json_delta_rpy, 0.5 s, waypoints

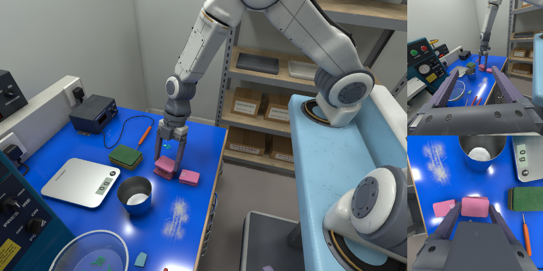R 710 -22 810, 9 33 -94, 96 -28 0, 65. L 494 327 1081, 57 -79 -23, -82 -55 -13, 80. Camera 533 380 1344, 12 -72 -69, -97 -23 7

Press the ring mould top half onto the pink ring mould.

{"right": {"position": {"x": 5.0, "y": 4.0, "z": -7.0}, "rotation": {"roll": 0.1, "pitch": -0.5, "yaw": 2.4}, "grip": 0.69}, "left": {"position": {"x": -0.1, "y": 0.0, "z": 0.1}}}
